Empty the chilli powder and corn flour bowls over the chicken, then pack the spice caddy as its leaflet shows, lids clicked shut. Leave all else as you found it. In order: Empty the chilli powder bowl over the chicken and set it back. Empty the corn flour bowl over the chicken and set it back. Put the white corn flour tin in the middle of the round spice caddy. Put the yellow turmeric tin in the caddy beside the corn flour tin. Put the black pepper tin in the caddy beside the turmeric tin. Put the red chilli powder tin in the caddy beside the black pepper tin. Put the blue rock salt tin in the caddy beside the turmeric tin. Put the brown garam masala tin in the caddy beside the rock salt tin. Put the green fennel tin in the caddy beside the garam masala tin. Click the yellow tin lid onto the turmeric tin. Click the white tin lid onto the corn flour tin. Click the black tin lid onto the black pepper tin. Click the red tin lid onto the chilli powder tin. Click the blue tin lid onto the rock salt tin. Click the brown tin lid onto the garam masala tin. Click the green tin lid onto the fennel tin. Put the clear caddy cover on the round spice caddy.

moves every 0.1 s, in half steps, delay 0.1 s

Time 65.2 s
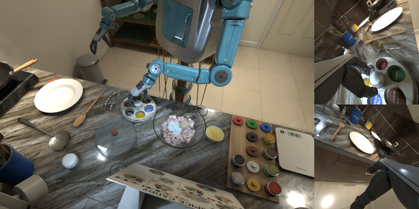C551 R406673510500600500421500438096t515488623i521606624m504606625e476624576 L476677399500600500583500556058t515490624i524417625m507417625e570633399

L571476430500462500500
L571484430500462500500
L572488434500462498500e550488486
L572492438500462498500
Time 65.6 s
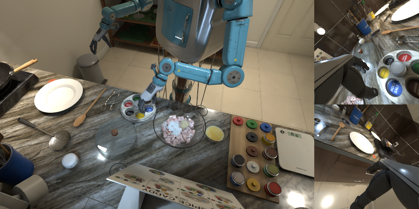C551 R406673510500600500421500438096t515488623i521606624m504606625e476624576 L491672385499600500565500576059t515490624i524416625m507416625e582631397

L571494442500462500500
L573496444498462500500
L573496448498462498500
L572498452500462498500
